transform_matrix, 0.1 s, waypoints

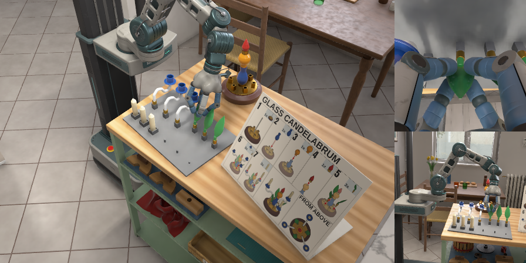R 594 -150 103, -4 -35 -94, 64 -73 25, 19, tips 0 -19 158, 20 0 157, 0 20 157, -19 0 158. Base. Camera 1267 -898 1042, -47 51 -72, 74 67 0
matrix: 0.771 0.636 -0.036 0.594 0.588 -0.731 -0.346 -0.150 -0.246 0.245 -0.938 0.103; gripper: 0.019; thumb: 0.000 -0.019 0.158; index: 0.020 0.000 0.157; middle: 0.000 0.020 0.157; ring: -0.019 0.000 0.158
base: 0.000 0.000 0.000

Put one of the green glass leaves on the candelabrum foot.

matrix: 0.771 0.636 -0.036 0.594 0.588 -0.731 -0.346 -0.149 -0.246 0.245 -0.938 0.103; gripper: 0.013; thumb: 0.000 -0.015 0.158; index: 0.016 0.000 0.157; middle: 0.000 0.016 0.157; ring: -0.014 0.000 0.158
